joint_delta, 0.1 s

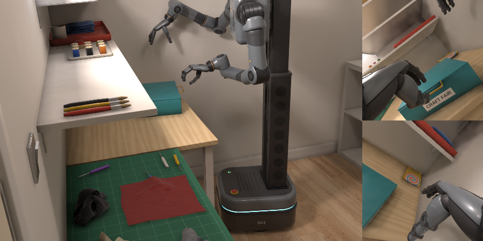R joints 12 53 6 114 -131 85 -161, 532 -290 1094, 0 0 -100, 100 0 0, 96, tips 17 -13 122, 29 106 124, 6 107 125, -18 107 121. L joints -7 16 -69 102 -74 -73 91, 384 -34 914, 57 5 -82, -81 -9 -57, 30, tips 17 -25 123, 26 -70 124, 6 -73 124, -15 -74 121. Torso joints 758. Base. Camera 422 2197 1581, 1 -93 -38, -100 2 -6

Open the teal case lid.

L501501501497501502503506t499504500i500497500m500499500r500500500
